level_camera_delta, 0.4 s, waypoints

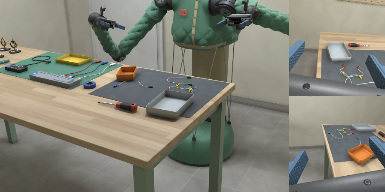R -187 434 2095, 67 8 -73, -68 -32 -66, 110. L 387 363 1670, -66 10 -74, -73 11 67, 110. Camera 644, -2 39 92, 100 4 0

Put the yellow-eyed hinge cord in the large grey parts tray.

R500500500 L496505497503499499484
